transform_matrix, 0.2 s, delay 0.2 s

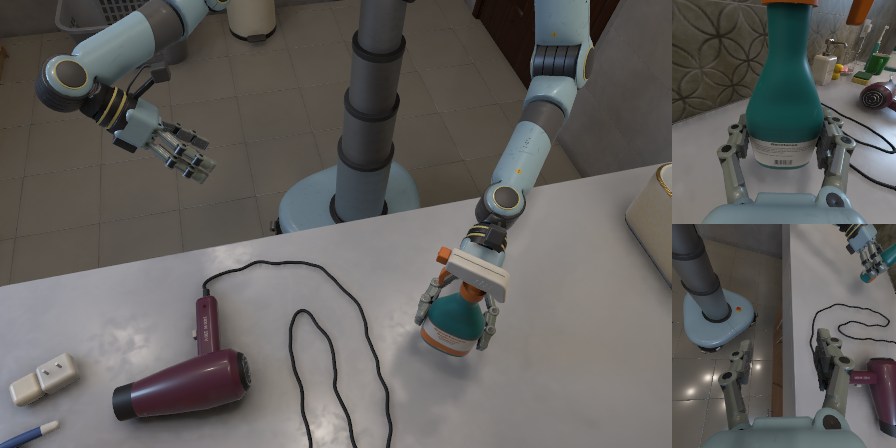R 512 -66 163, -38 65 -66, 66 69 30, 78. L 552 419 111, 98 8 -17, 8 -100 -1, 79. Camera 884 395 797, -49 -26 -83, -52 86 3
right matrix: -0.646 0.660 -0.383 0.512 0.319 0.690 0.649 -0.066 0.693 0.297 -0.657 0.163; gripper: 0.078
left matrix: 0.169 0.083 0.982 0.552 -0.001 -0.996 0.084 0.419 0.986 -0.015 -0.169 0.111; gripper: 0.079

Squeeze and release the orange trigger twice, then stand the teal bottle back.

right matrix: -0.419 0.802 -0.425 0.510 0.271 0.557 0.785 -0.024 0.866 0.214 -0.451 0.194
left matrix: 0.152 -0.233 0.961 0.558 -0.051 -0.972 -0.227 0.339 0.987 -0.015 -0.160 0.114; gripper: 0.076
